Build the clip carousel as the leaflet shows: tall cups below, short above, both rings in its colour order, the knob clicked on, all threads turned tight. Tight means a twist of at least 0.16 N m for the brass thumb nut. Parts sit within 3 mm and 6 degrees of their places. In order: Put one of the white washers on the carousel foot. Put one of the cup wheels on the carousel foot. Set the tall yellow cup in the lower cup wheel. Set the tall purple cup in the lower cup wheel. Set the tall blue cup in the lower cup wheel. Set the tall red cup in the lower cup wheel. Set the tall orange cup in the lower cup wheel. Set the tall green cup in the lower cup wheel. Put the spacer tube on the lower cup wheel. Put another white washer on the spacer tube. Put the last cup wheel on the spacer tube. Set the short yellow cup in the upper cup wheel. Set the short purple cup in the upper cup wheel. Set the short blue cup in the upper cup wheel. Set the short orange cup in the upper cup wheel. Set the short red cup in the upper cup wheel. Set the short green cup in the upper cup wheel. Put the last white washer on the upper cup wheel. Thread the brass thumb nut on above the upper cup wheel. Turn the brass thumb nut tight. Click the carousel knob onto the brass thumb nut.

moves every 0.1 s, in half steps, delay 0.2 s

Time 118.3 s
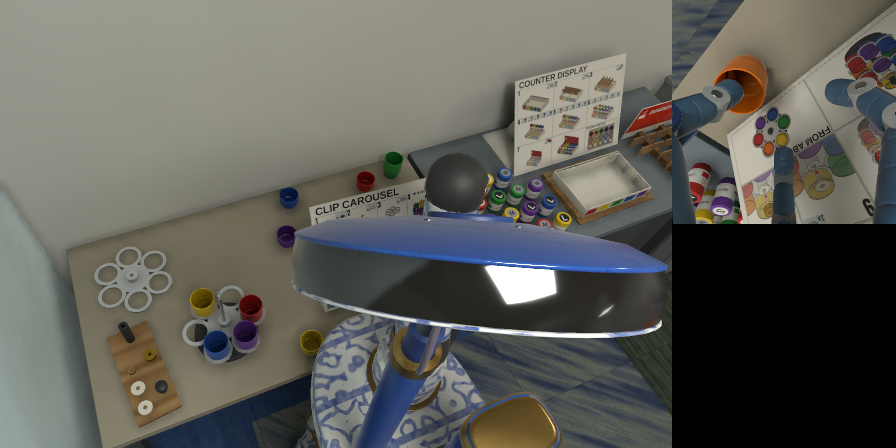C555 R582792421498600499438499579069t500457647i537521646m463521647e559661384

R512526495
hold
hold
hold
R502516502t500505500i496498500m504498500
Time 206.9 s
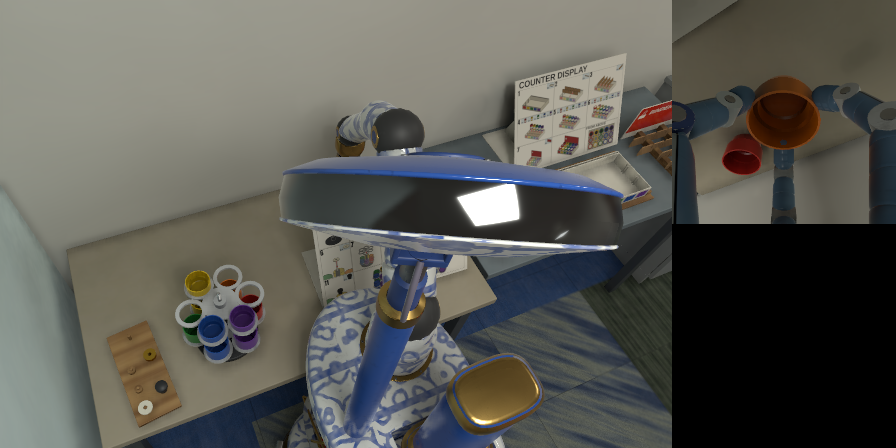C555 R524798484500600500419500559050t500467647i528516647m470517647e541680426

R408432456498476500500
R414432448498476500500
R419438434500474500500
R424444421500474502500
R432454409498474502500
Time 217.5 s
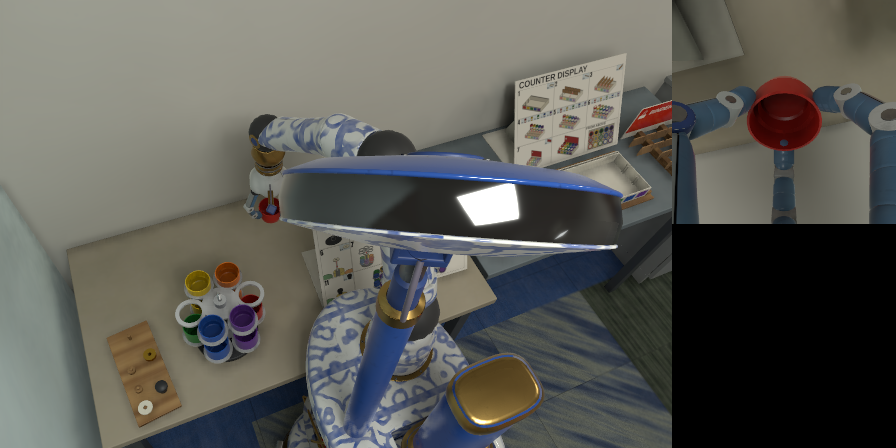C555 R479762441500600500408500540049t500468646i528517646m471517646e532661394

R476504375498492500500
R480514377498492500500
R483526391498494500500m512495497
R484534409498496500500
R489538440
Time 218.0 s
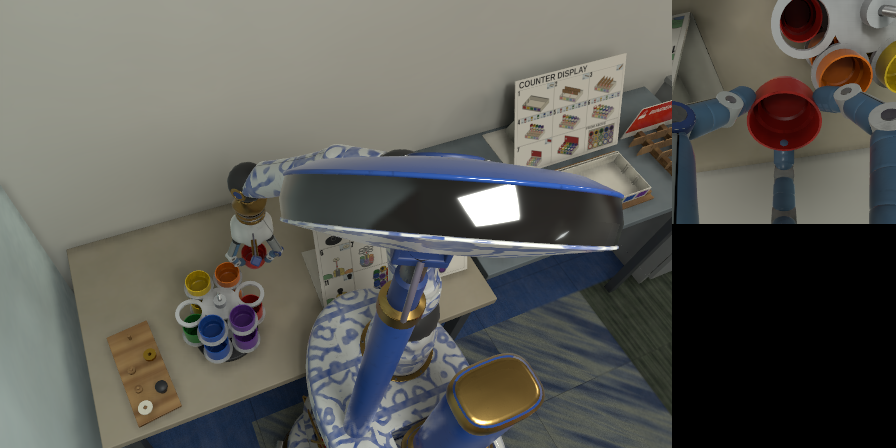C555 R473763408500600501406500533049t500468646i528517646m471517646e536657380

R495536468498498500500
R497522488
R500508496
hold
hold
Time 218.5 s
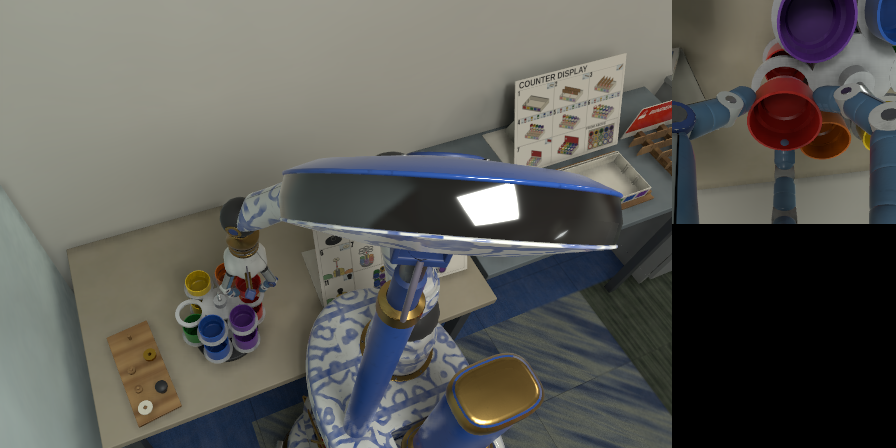C555 R471771397500600500405500532049t500468646i528516646m471517646e532658379

R500510502498500500500
R500518502
R500520502
R500514502
R500512500
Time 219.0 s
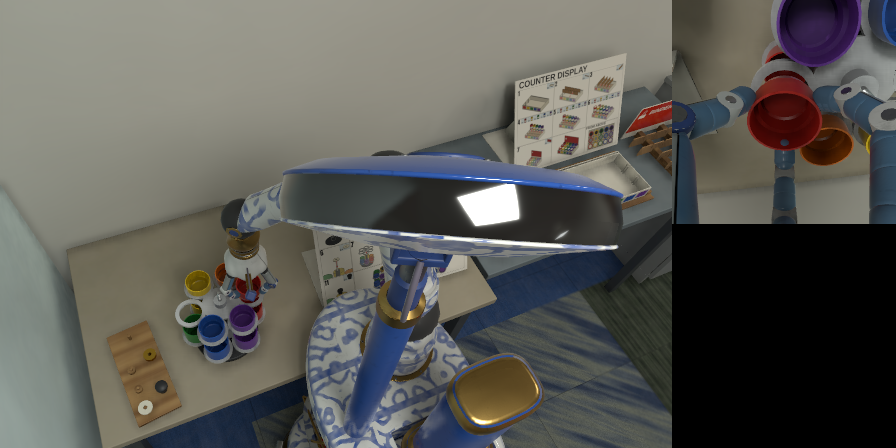C555 R471773397500600499405501532049t500468646i528516646m471517646e531658380

R500512500
R500516500
R500516500
R500514500
R500510500
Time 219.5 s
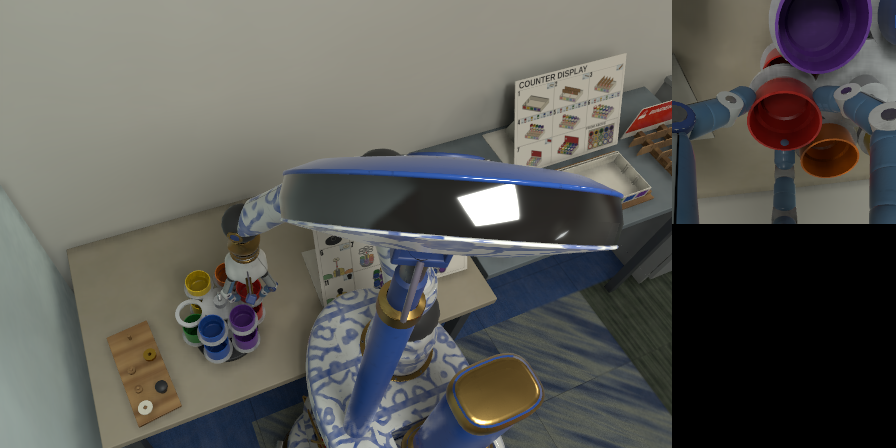C555 R471777397500600499405501532049t500468646i528516646m471517646e529659382

hold
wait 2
Rt500504499i494496499m506497499
R500500500500502498500t500501500i499500500m501500500
Rt500499500i501500500m499500500
R500498500500502500500t500498500i501501500m499501500
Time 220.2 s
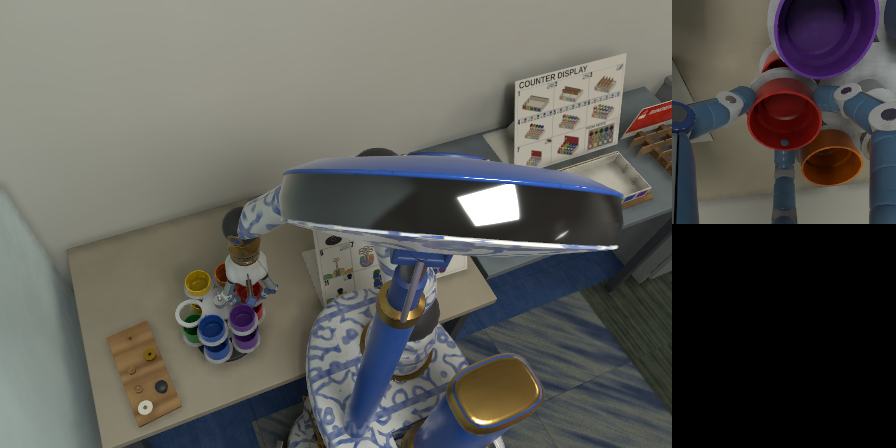C555 R471779397500600499405501532050t500468646i528517647m471517646e527660383

R500484500t500498500i502501500m498501500
R500470504t500497500m498501500
R501464520t500492500i507504500m493504500
R500464542500502500500m494503500
R499464570500506500500
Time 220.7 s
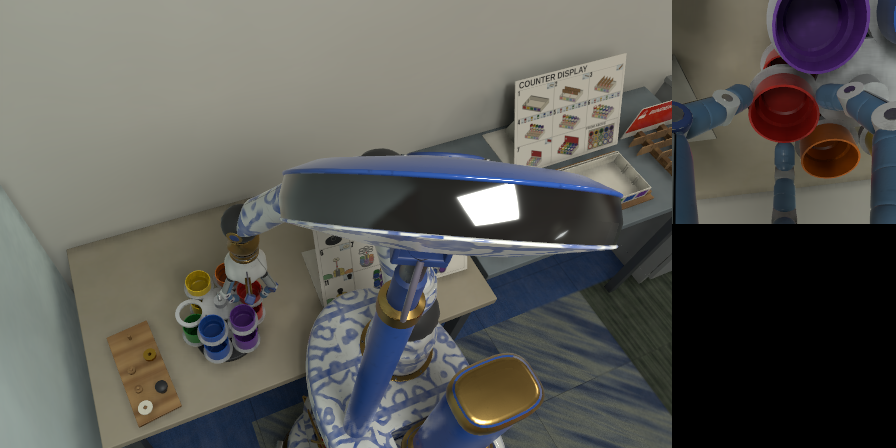C555 R471776398501600499406501533056t500464647i531518647m469519647e529659382

R502462594500508500500t500498500
R507468610500508500500
R511474620500510500500
R520482623502512500500
R529490623502512500500
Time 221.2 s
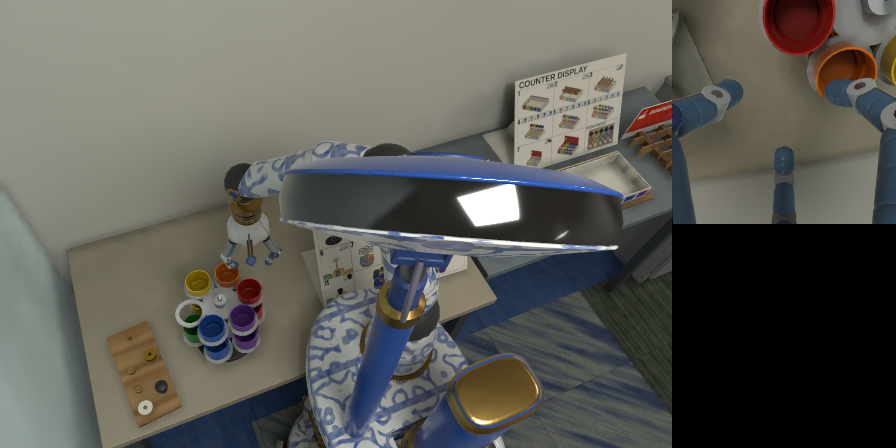C555 R471767417500600499407501537069t500457647i537521647m463522647e531659386

R539500620502512500500
R549510618502514500500
R561522607502514500500
R572530599502512500500
R582538588502512500500
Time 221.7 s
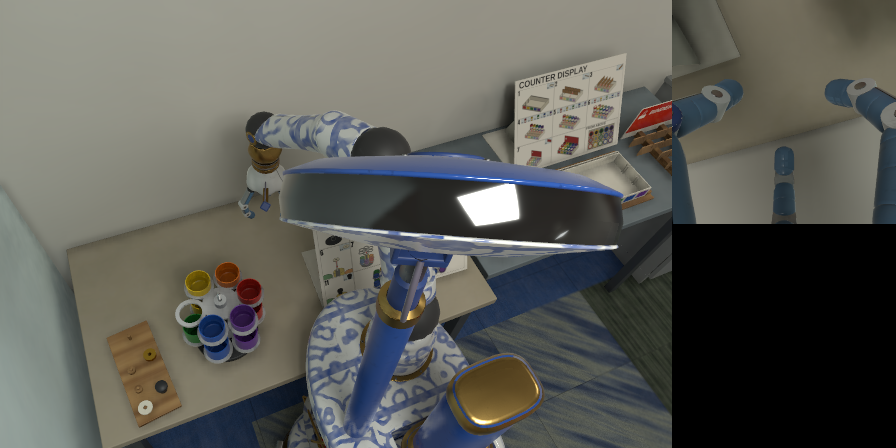C555 R480765449500600498412501548070t500457647i537521647m463522647e530664399

R590542578502514500500
R595544570502512500500
R601546564502512500500
R603548557502512500500
R604550551502512500500
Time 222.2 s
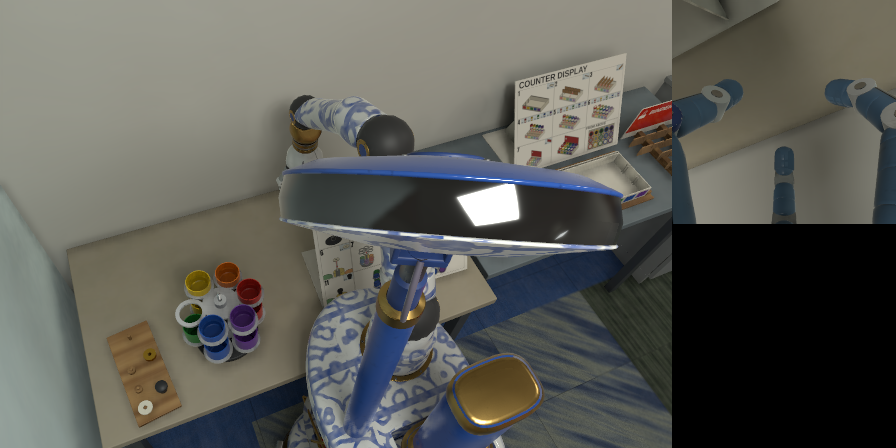C555 R501775472500600498418501557070t500457647i537521647m463522647e534669411

R608550547502510500500
R608548545500510500500
R610546543500510498500
R612544541502508498500
R612542541502508500500
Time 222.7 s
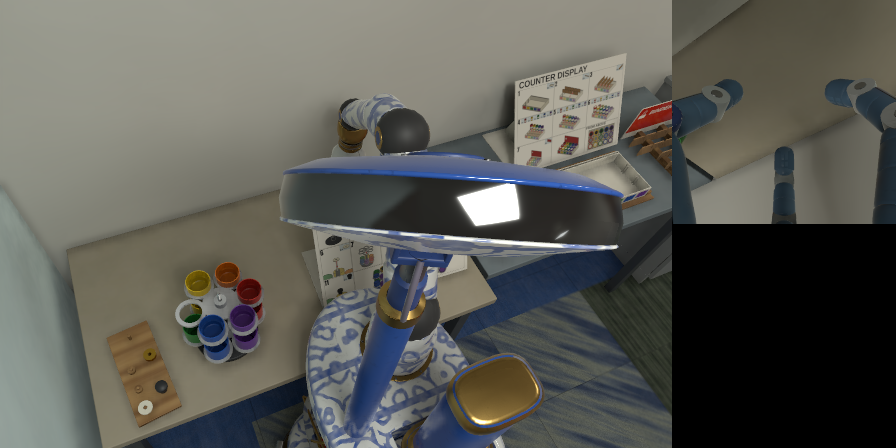C555 R529788486499600499424500565070t500457647i537521647m463522647e544676423

R612542541502510500500
R612542541502510500500
R612540539502508500500
R604534537502508500500
R590530534500508498500
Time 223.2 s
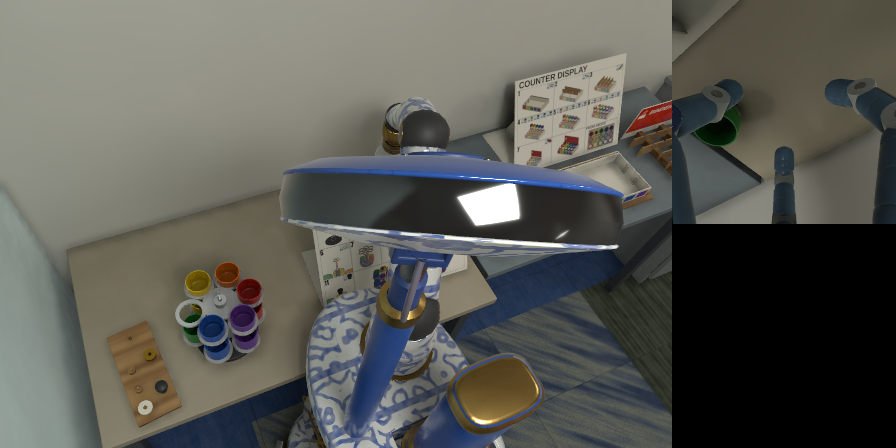C555 R559800497499600499430500571070t500457647i537521647m463522647e557686433

R565524527
R543520518
R520510509
hold
R500500500502500500500
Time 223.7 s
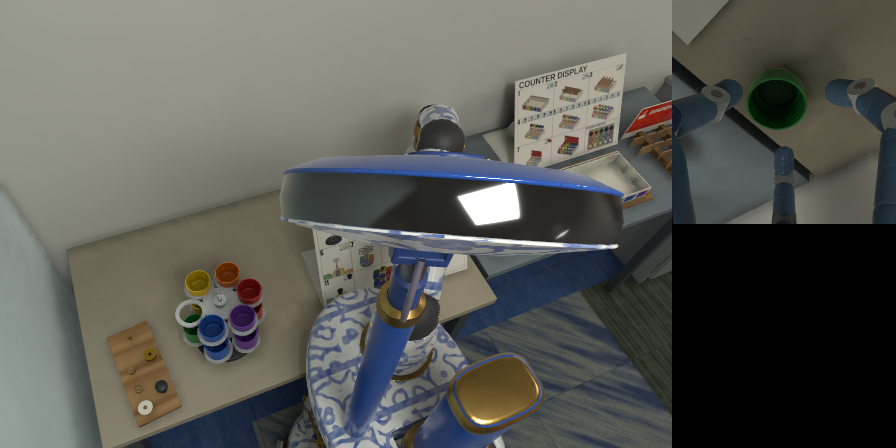C555 R579807504499600498433501575070t500457647i537521647m463522647e567698440

hold
hold
R500514500t500503500i497498500m502498500
R500530500t500505500i495497500m504497500
R502534500t500505500m504497500
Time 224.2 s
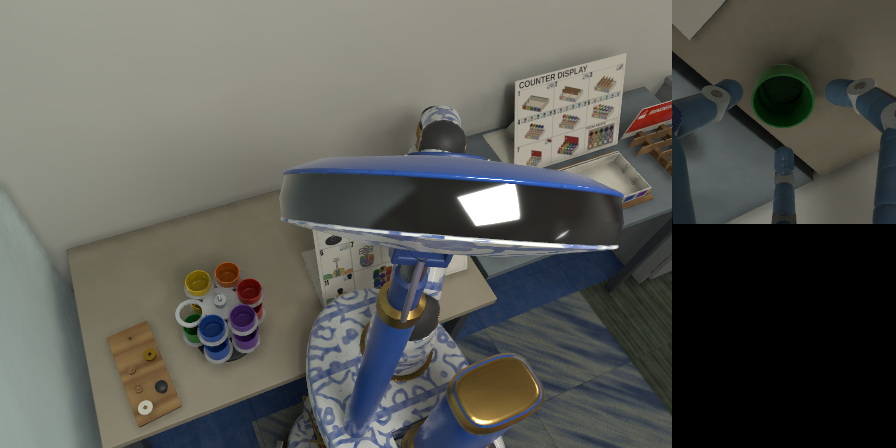C555 R580808505499600499433500575070t500457647i537521647m463522647e568698440

R502528500500498500500t500505500i495497500m505498500
R500516500t500505500i495497500m505498500
Rt500505500i495497500m505498500
R500500500500502500500t500505500i495497500m504497500
R500498498t500502499i497498499m502498499
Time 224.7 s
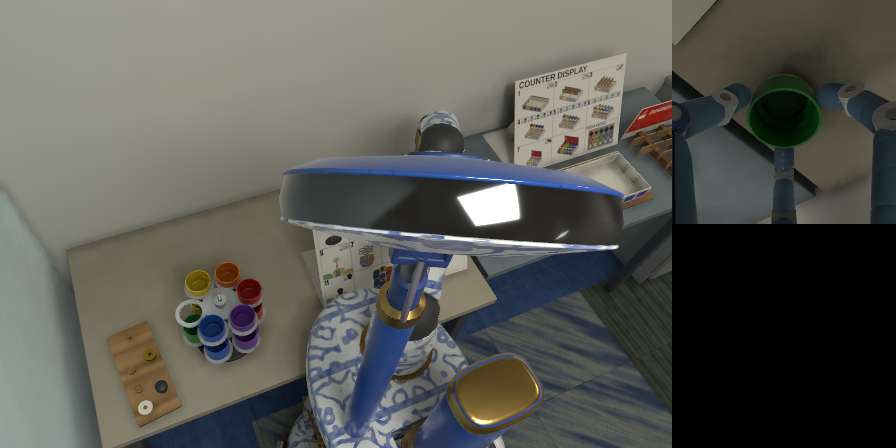C555 R581815505499600499433500574055t500464647i530518647m469518647e569703442

R494488498500502500500t500505498i493496497m506496498
R486476495t500508497i489494496m511494496
R465464488500498500500t500510497i489493496m512493496
R445458480500494500500
R421450474500490500500t500509498
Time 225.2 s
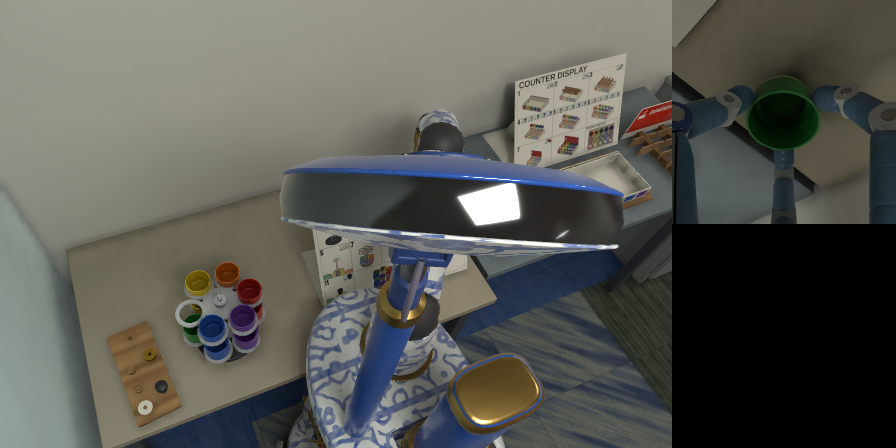C555 R579813504499600499434500575051t500467646i528516646m470517646e568700441

R404444468500488500500
R396442465500488500500
R394444461498486500500
R394446459498486500500
R392446457498486500500
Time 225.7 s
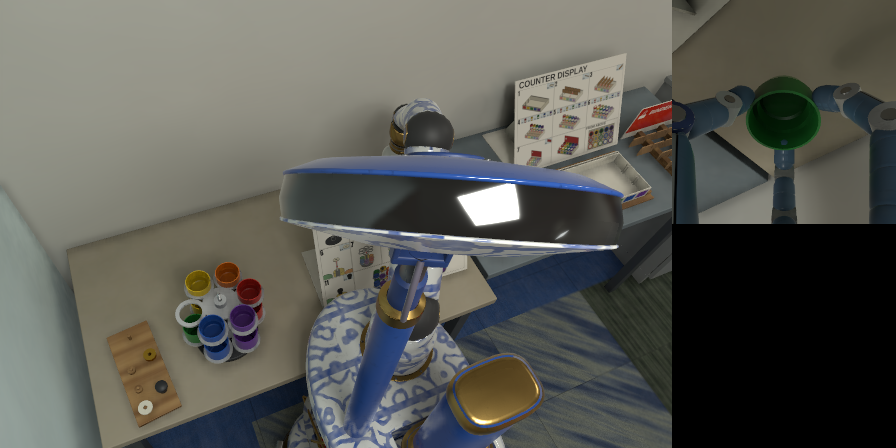C555 R558800497500600500428499569050t500467646i528516646m471517646e557686433

R394448457498486500500
R394450455498486502500
R396450451498486502500
R396452447498486500500
R397454445500484500500
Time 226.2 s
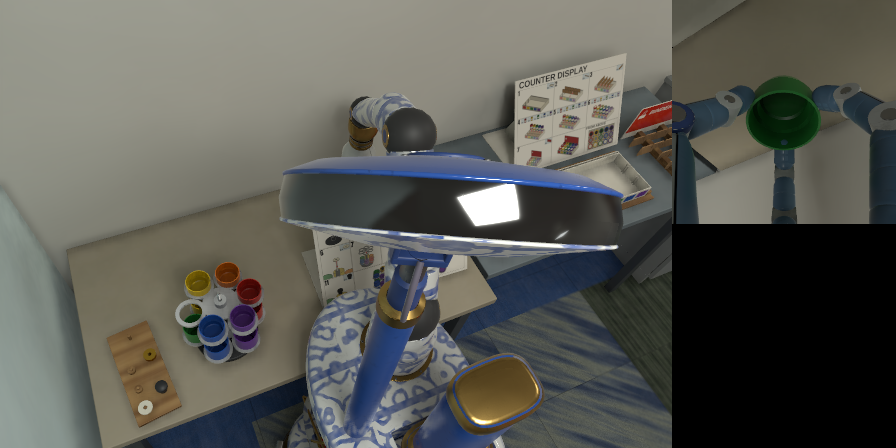C555 R530786486500600500419500559050t500467646i528516646m471517646e545675422

R397456443500484500500
R399456438498484500500i488495496
R401458434498484500500
R405460432498484502500
R409462428498484502500
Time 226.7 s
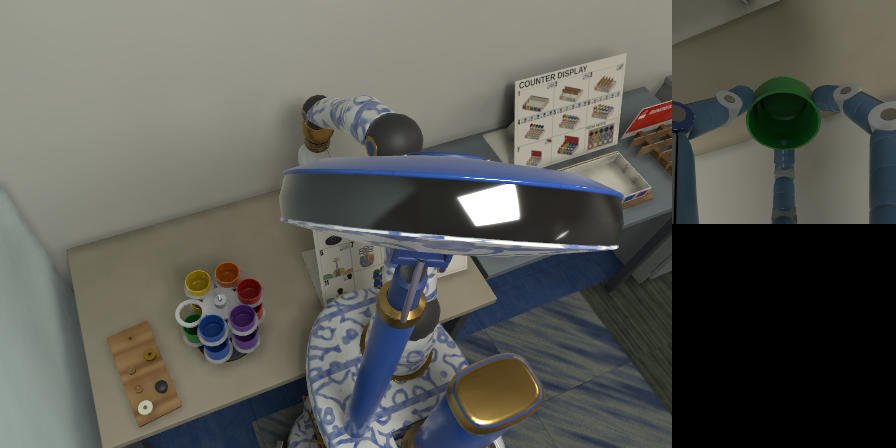C555 R503774471500600500412500547050t500467646i528516646m471517646e536668410

R410464422498482500500
R410468416500482500500
R414470412500482500500
R420474409498482502500
R422478403498482502500
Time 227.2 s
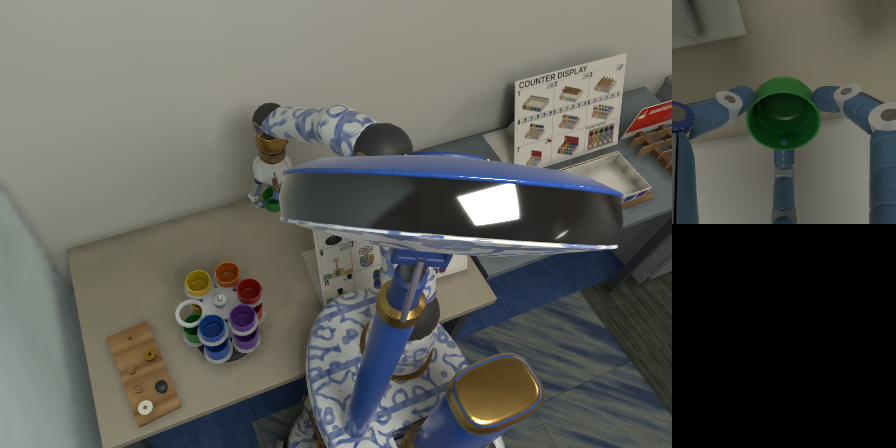C555 R479764451500600500406500533050t500467646i528516646m471517646e531664400

R427482399500482500500
R431486395500482500500
R435492395498482500500
R439498393498482500500
R441504391498482500500i489493497
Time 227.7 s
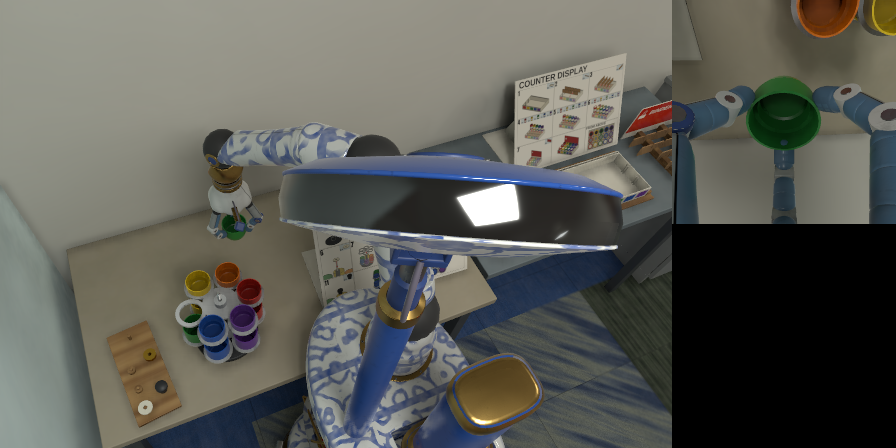C555 R459758425500600500401500517050t500467646i528516646m471517646e526663392

R447512388498482502500
R451522392498484502500
R460534404500486502500
R469544423500488500500
R482546451
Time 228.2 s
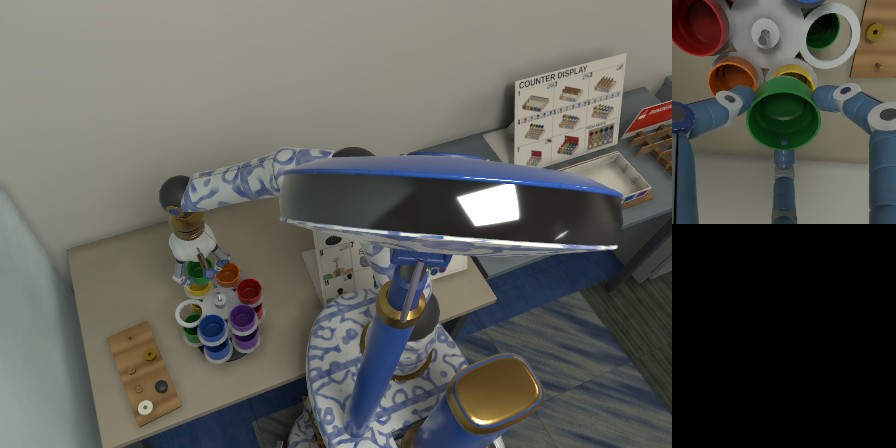C555 R444761396500600499400500501050t500467647i528516647m471517646e518664386

R491538476
R498522492498498502500
R500508498
hold
hold
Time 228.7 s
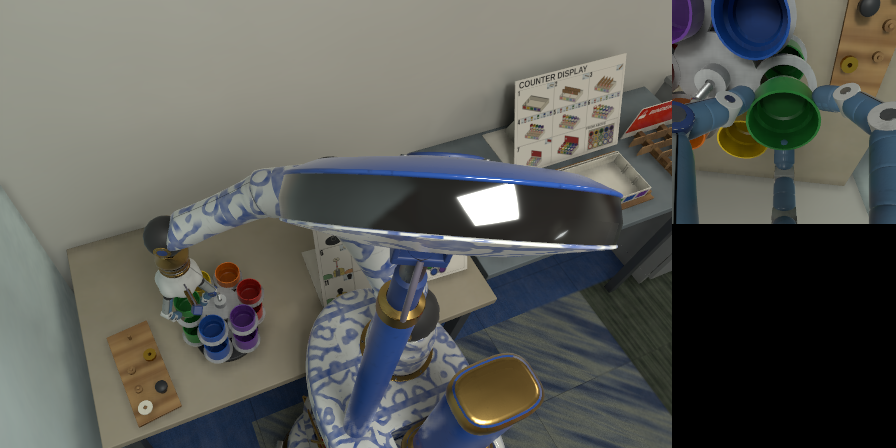C555 R439771384501600500400501496050t500467647i528516647m471517646e510668385

R500508500
R502518500498500498500
R502518500
R500514500
R500512500
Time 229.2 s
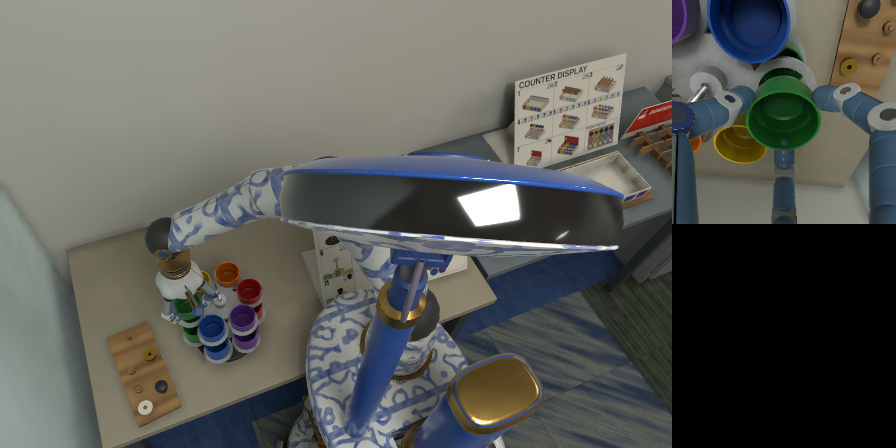C555 R439773384501600499400501495050t500467647i528516647m471517646e509669386

R500514500
R500516500
R500516500
R500514500
R500510502
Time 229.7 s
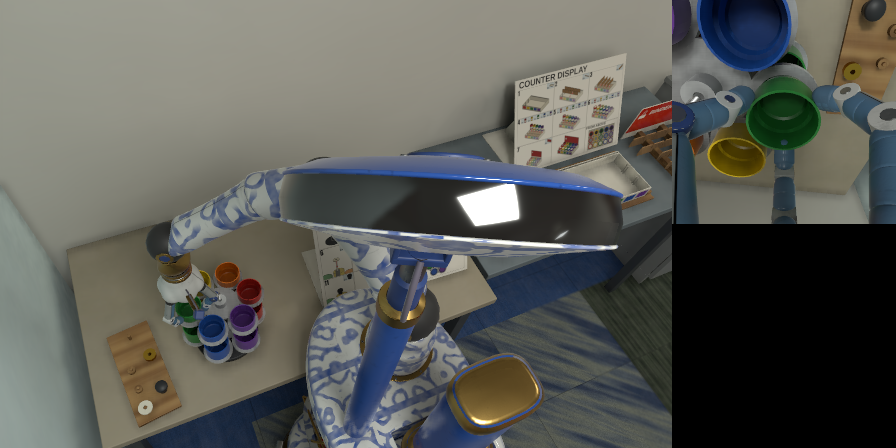C555 R439777384501600498400501495050t500467647i528516647m471517646e508670386

hold
hold
hold
Rt500504499i494497498m505497499
R500500500500502500500t500501500i499500500m501500500
Rt500499500i501500500m499500500
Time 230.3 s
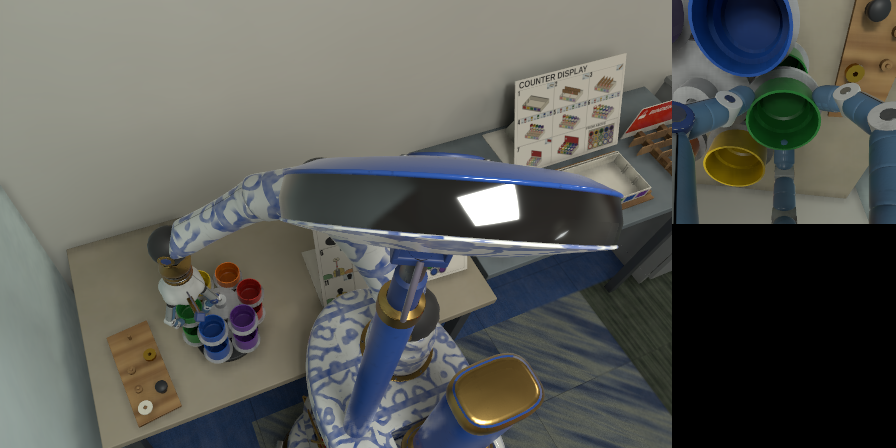C555 R439779384501600498400501495050t500467647i528516647m471517646e507671387

R500496500500502500500t500498500i501501500m499501500
R502484500t500498500i502501500m498501500
R500472496500502500500t500497500i502501500m498501500
R489466484500504500500t500494500i506504500m495503500
R475470469500508500500
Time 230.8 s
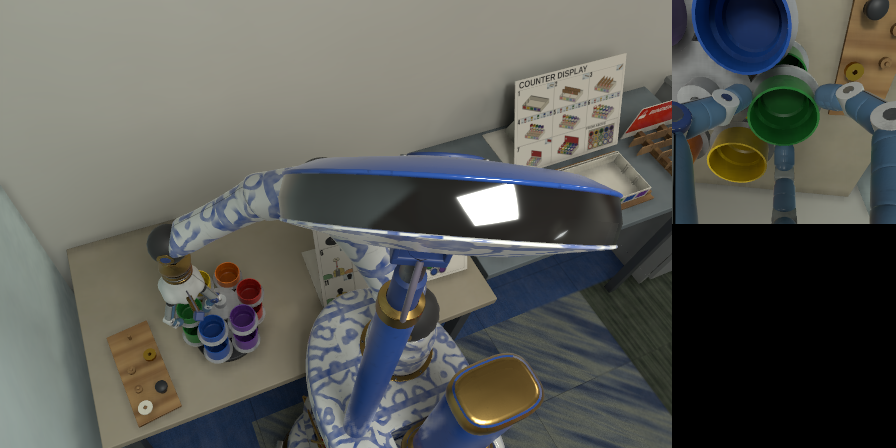C555 R439777384501600498400501497056t500464647i531517647m469519647e507670387

R460480448500514500500
R451492428500522500500
R450518418500528500500m499500500
R456546420500530500500
R463574424502530502500
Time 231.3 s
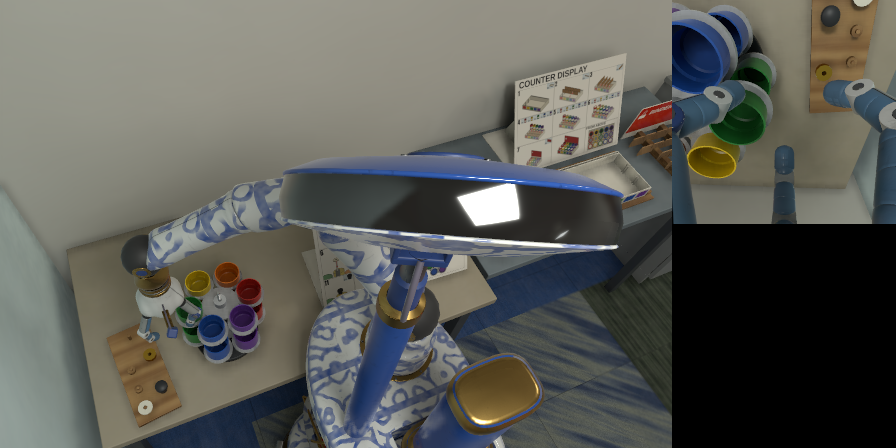C555 R430772372501600498401501510067t500459647i536521647m464521647e504672382

R467592427502530502500
R469600429500528502500
R469602433500526502500
R469594439500522502500
R472582449500516504500
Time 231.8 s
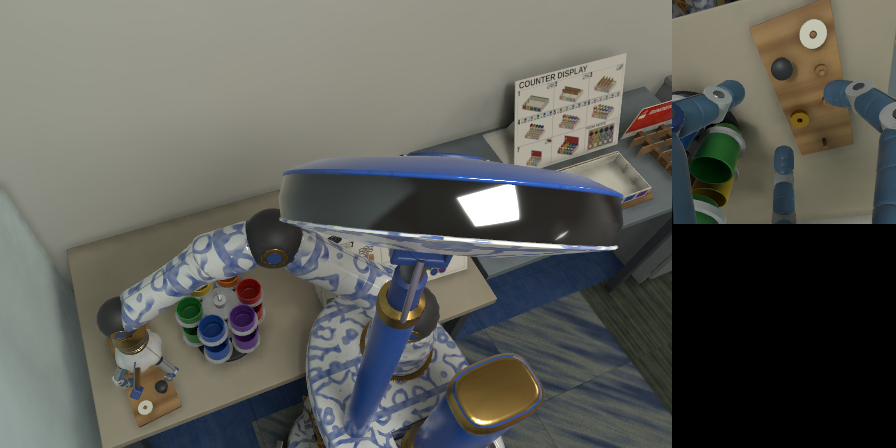C555 R421793352502600499407502536067t500459647i536521647m464521647e488685371

R480566465500510504500
R489546482
R496524492
hold
hold
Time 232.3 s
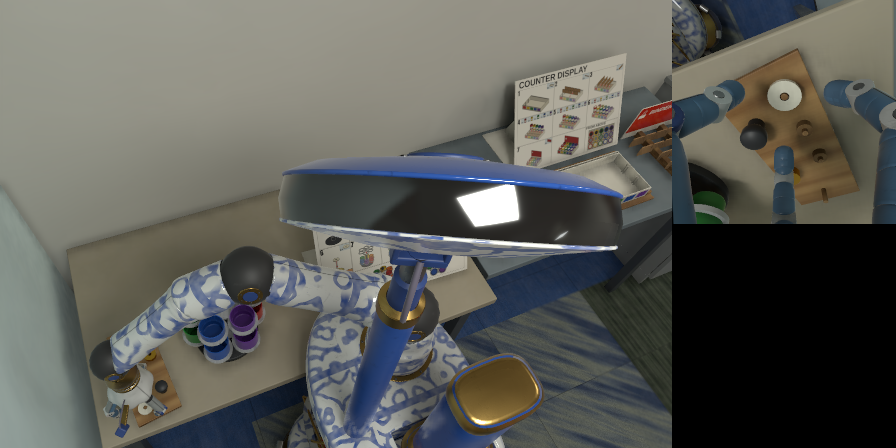C555 R415811342501600500411501546067t500459647i536521647m464521647e478700362

R500500502
hold
hold
R500504500t500505500i495497500m504498500
R502508500
R502508500t500506500i495497500m504497500
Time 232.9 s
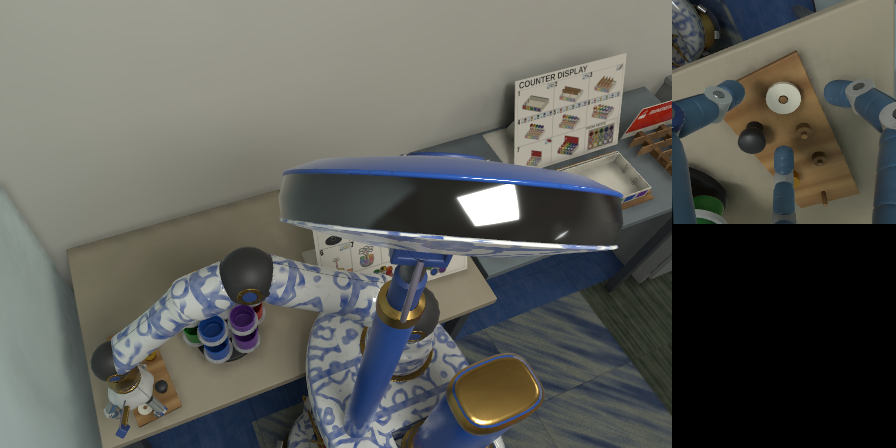C555 R415811343500600500411500546067t500459647i536521647m464521647e478700362

R500508500t500506500i495497500m504497500
R500510500t500506500i495497500m504497500
R500510500t500506500i495497500m505498500
R500508500t500506500i495497500m505498500
R500510500t500506500i495497500m504498500
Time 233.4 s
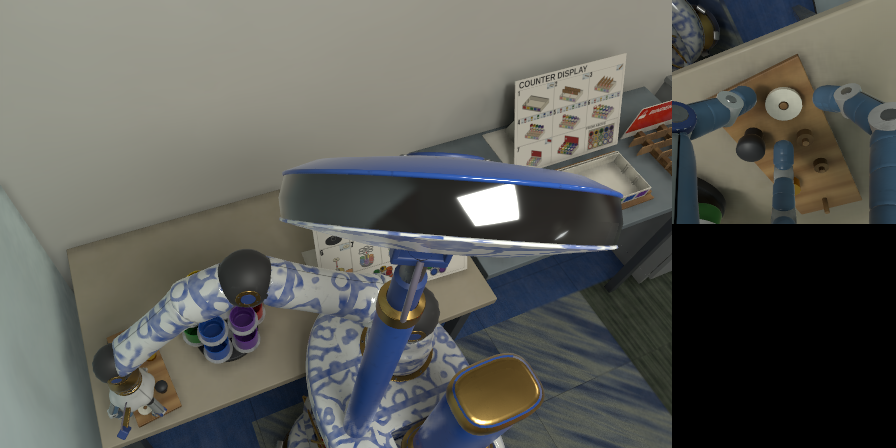C555 R415814342500600500411500546049t500469647i528516647m470517647e477702362

R500516500498498500500t500506500i495497500m504497500
R500522500t500506500i495497500m504497500
R500516500500500500500t500506500i495497500m504497500
Rt500506500i495497500m504498500
R502500500500502500500t500501500i495497500m505498500
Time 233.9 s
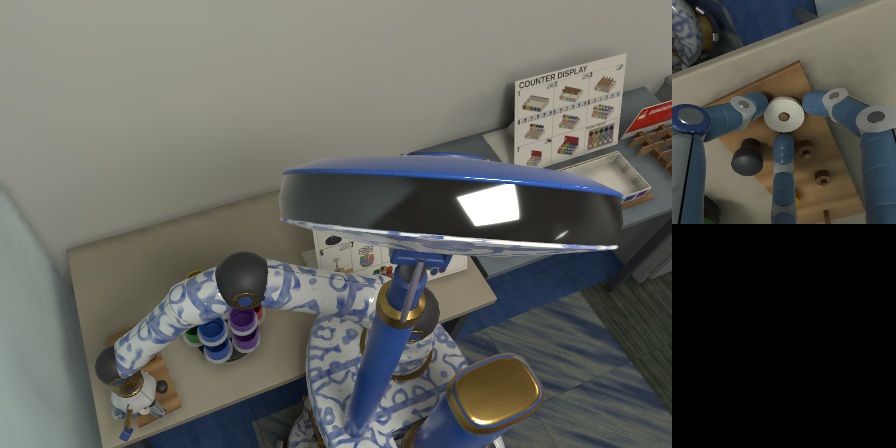C555 R415818342501600499411501545032t500478647i521512647m477513647e476704362

Ri499499499m502499500
Rt500505498i495497497m504497498
Rt500509496i491495495m508495496
hold
R500498502t500506498i493496497m507497497
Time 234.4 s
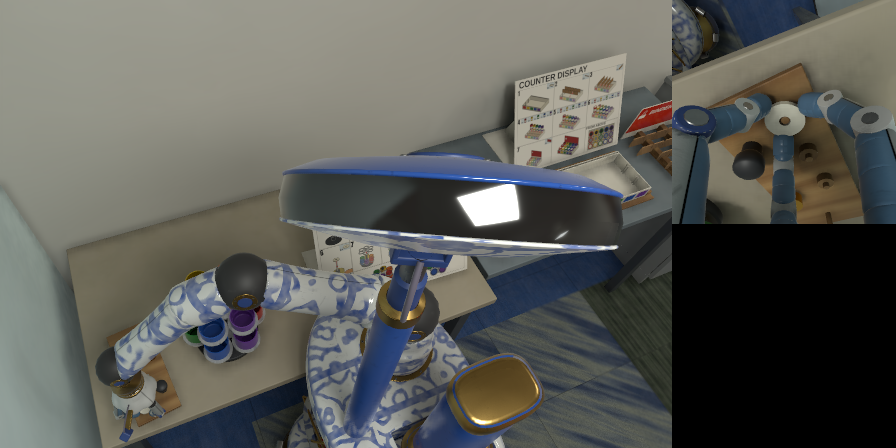C555 R416819342501600499411501546026t500481647i518510647m479511647e476705362

R500484502m507496497
R502470502
R508456510500498500500
R515444521500496500500
R526426535500492500500
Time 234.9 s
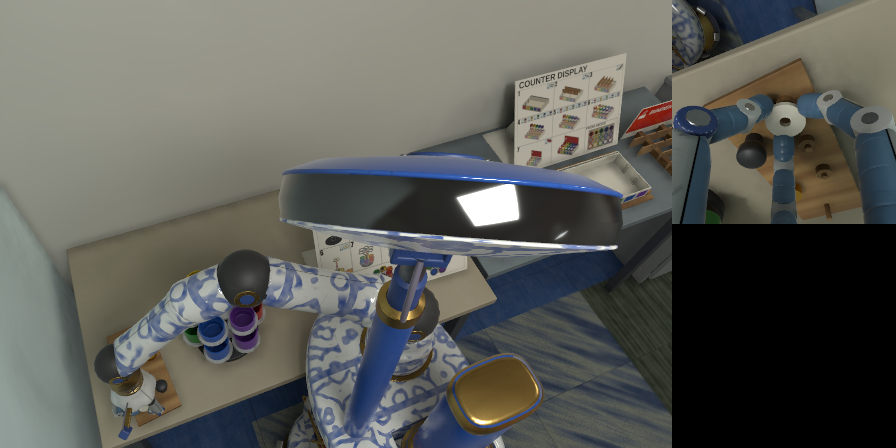C555 R416815343500600499411501546025t500482647i518510646m479512646e477702362

R534410545500488500500t500507497i492496497m508495497
R538396550500484498500i491496496m509494496
R538390552500482498500t500508497i490495496
R542390554500482498500
R547396560500482498500m510494496
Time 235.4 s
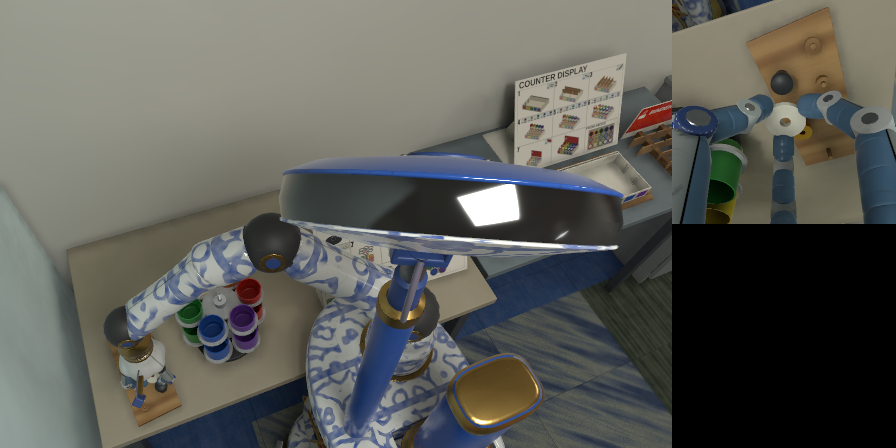C555 R423792353500600499407500536025t500482647i517510646m479511646e487685370

R555406568502482498500
R563418575502482496500
R572432583500484496500
R574446589500486498500
R572464585500488498500
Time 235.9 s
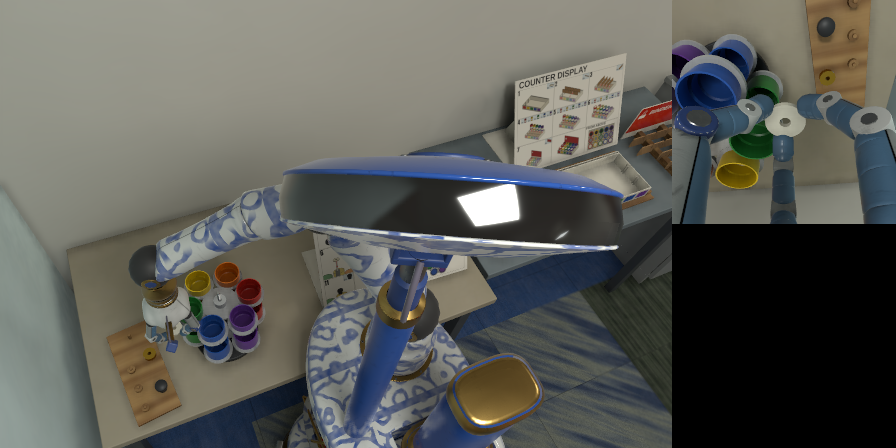C555 R438768370499600500402500521025t500482647i517510646m479511647e508668377

R566476577500490498500
R551490558500492498500
R536500540
R517504521
Rt500505498i494497498m508496497
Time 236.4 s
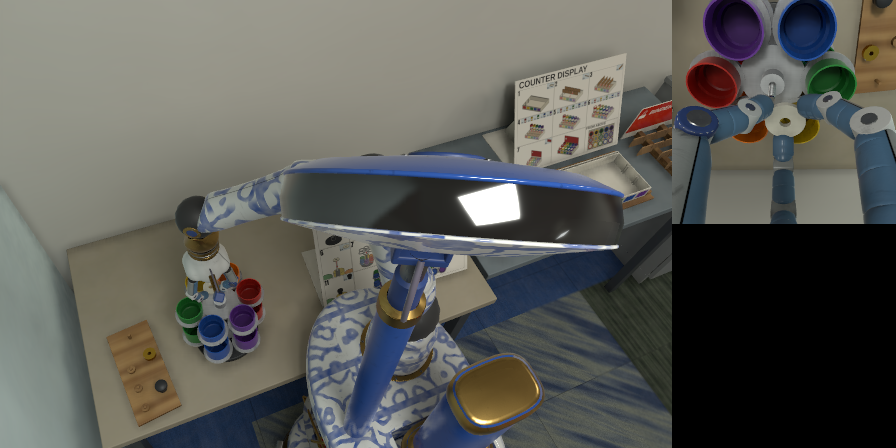C555 R454761389499600499401499512025t500482647i517510646m479511647e525660380

R500500502502500498500
hold
Ri493496497
R500502498
R502516496
R504528494500500498500
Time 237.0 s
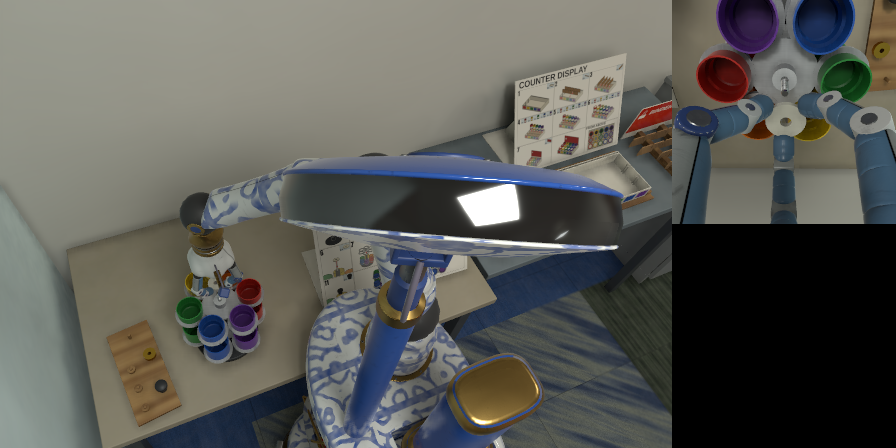C555 R455761391500600500401500512025t500482647i517511647m479512647e526660380

R504530496
R502526498
R500520500
R500514500
R500510500
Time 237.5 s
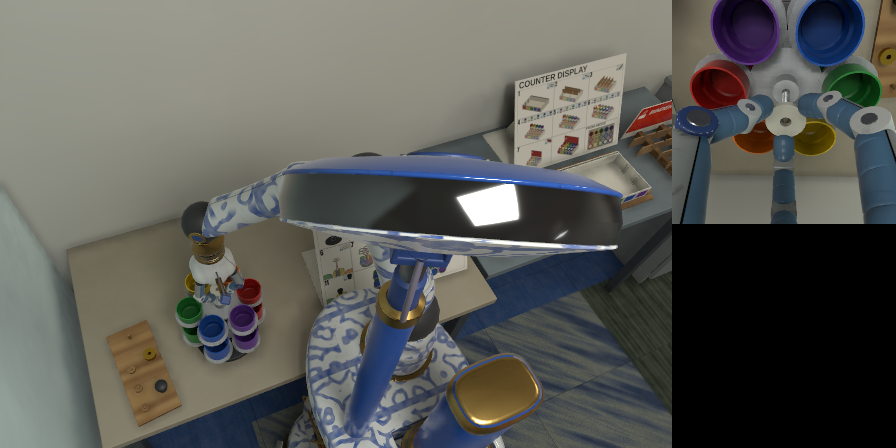C555 R456767390501600500401501512025t500482647i517511647m479512647e523661381

R500508500
R500508500
R502506500
R502504500
hold
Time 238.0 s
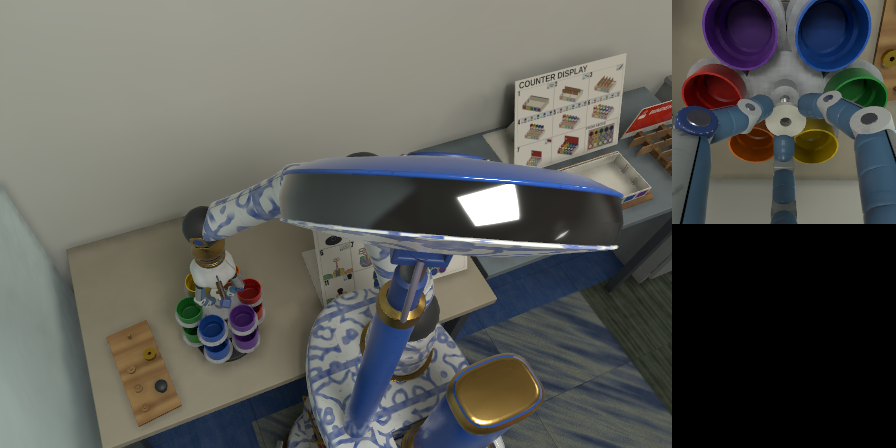C555 R456770390501600500401501512025t500482647i517511647m479512647e522662382

hold
hold
R500508500
R500518502
R500524502
R500524500
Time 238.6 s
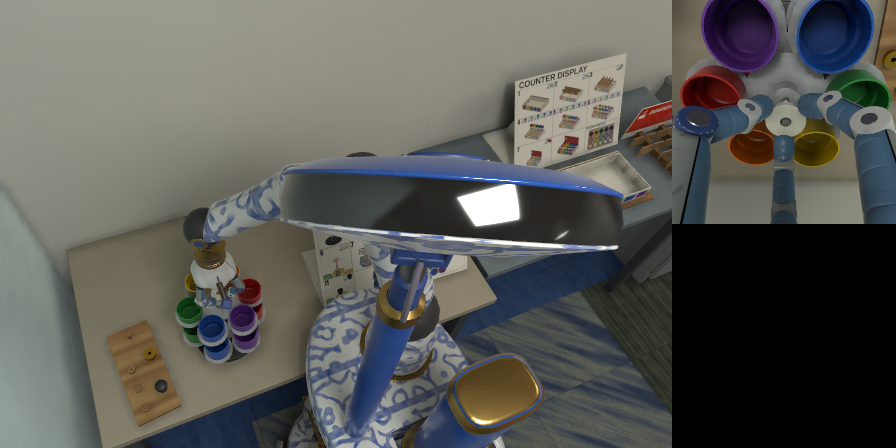C555 R456771390501600500401501512025t500482647i517511647m479512647e521662382

R500520500
R500514500
R500508502
hold
R500500500
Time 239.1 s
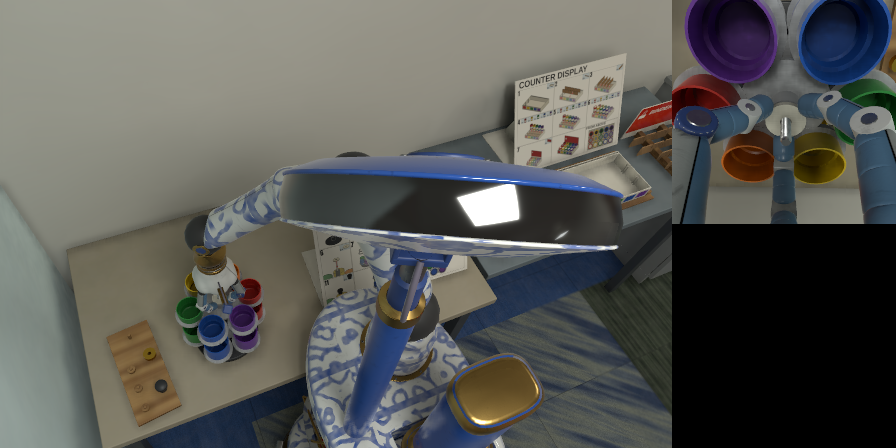C555 R456777390501600500401501512025t500482647i517511647m479512647e518663384

R500500498
hold
R502502500
hold
R500502500
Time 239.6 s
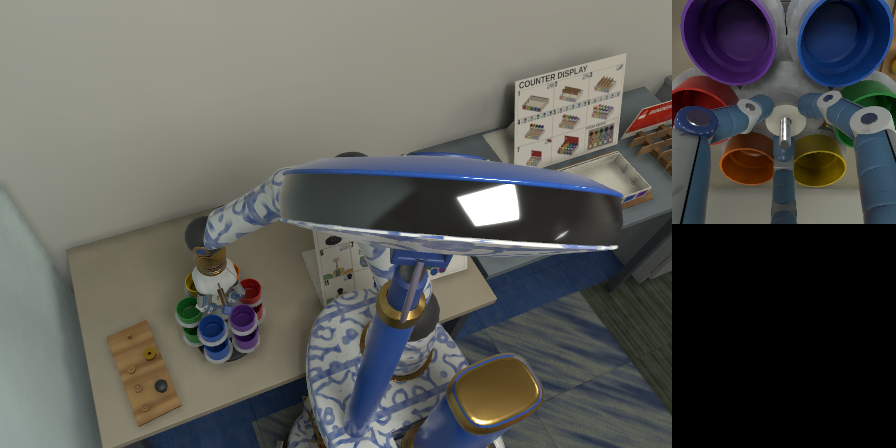C555 R456778390501600500401501512025t500482647i517511647m479512647e518664384

hold
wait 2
Rt500503499i497498499m504497498
R500500500500502500500t500500501i499500500m501500500
Rt500499500i501501500m499500500
R500498500500502500500t500499500i501501500m499501500
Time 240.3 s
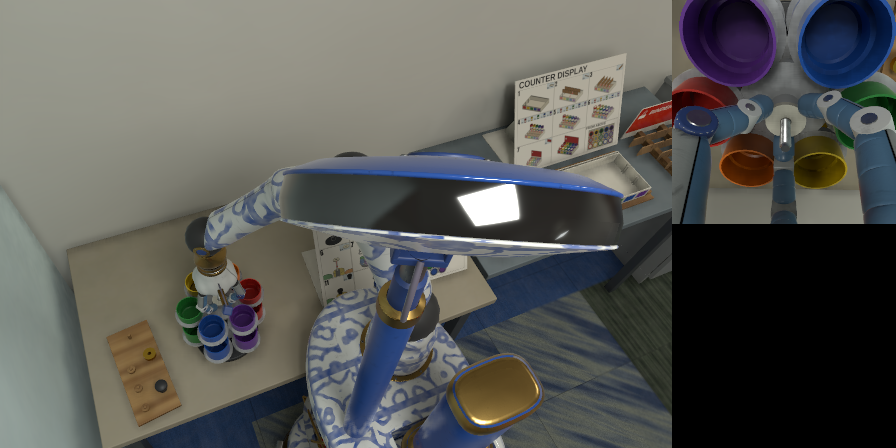C555 R456778390501600500401501512026t500482647i518511647m479512647e518664384

R500484500t500498499i502501500m498501500
R500466500t500497500i502501500m498501500
R500450500t500490500i507504500m493504500
R500442500t500490500
R490452494i505503499m497502499
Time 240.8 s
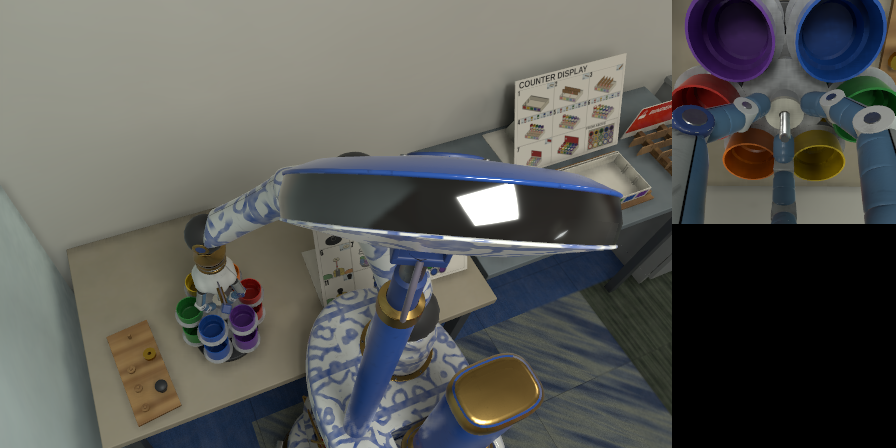C555 R455775390501600500401501513031t500479647i520512647m477513647e520663383

R475466487500496500500t500498499m501500499
R449482472500492500500m502499500
R428492461500488500500i501500500
R410506450500484500500
R399522442500482500500
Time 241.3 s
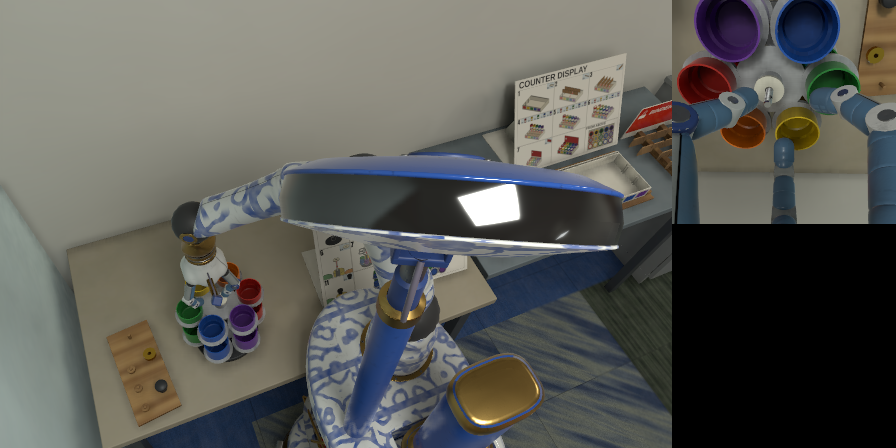C555 R450764387501600500401501510045t500470646i526516646m473516646e521662381

R397542443500480502500
R402560448498478502500
R414580458498476502500
R429596469500474504500
R445610484500472504500
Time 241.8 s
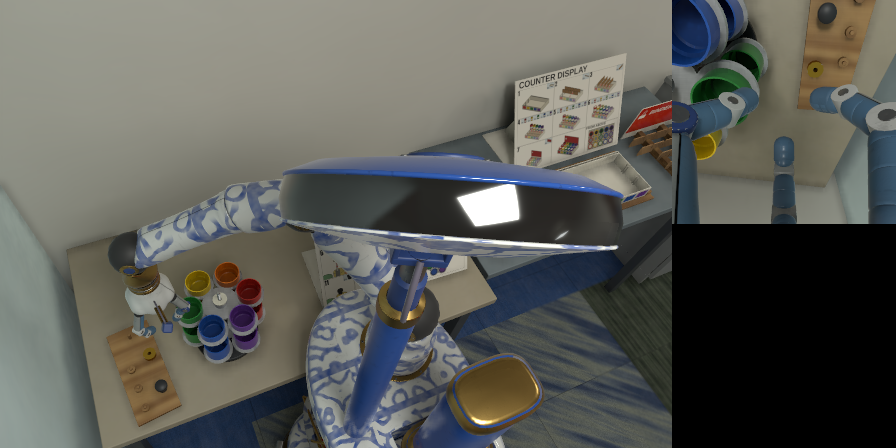C555 R425772374502600499400502494045t500470646i527515647m474515647e498676382

R462616500500474504500
R481610515500476504500
R493596520500480504500
R501572518500488502500
R503550512500494502500
